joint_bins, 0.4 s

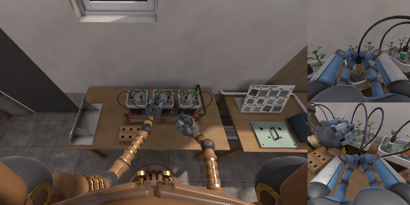R joints -4 -29 13 107 78 -38 53, 527 -190 238, 81 47 -34, 15 -73 -67, 5, tips 0 -9 177, 10 4 178, 2 16 175, -13 -4 174. L joints -4 -2 -23 72 19 25 115, 700 -38 249, 95 -32 6, -27 -67 69, 16, tips 0 15 178, 15 -1 178, 3 -21 177, -20 4 176. Torso joints 617. Base. Head 0 57. Camera 101 -1 1116, 54 0 -84, 0 -100 0

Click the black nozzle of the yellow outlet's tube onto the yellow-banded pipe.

128 127 128 128 129 128 127 0 128 128 128 128 128 128 128 128 128 128 128 128 127 110 136 152 114 118 134 58 128 142 131 143 128 132 127 116 133 116 128 133 128 128 128 128 128 128
